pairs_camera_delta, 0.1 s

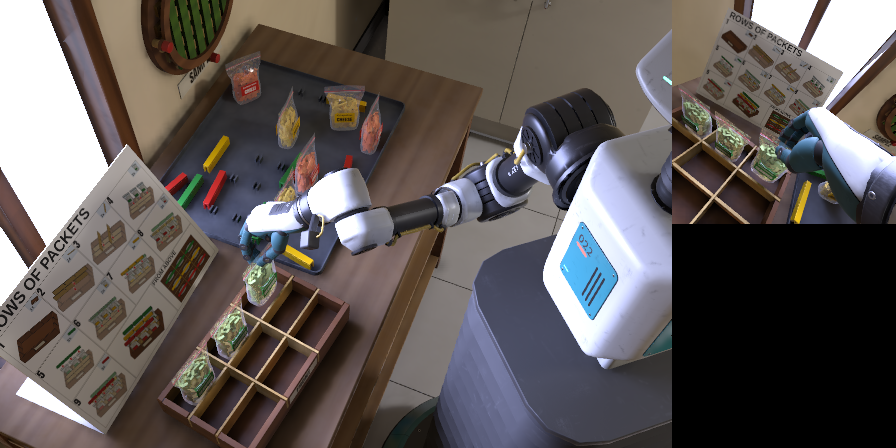R -133 63 1262, -22 71 67, -93 -35 6, 0, tips 17 45 122, 21 59 124, 4 56 121, -10 40 67, -22 39 60. Base. Camera 2044, 0 -58 -82

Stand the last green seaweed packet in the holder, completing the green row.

position x=+0 y=+9 z=+14 grip=+1 thumb thumb_x=+1 thumb_y=+18 thumb_z=-9 index index_x=-1 index_y=-8 index_z=-3 middle middle_x=+0 middle_y=-5 middle_z=-2 ring ring_x=+0 ring_y=+0 ring_z=+0 little little_x=+1 little_y=+0 little_z=-1 | base forward=+0 left=+0 turn_left=+0.0
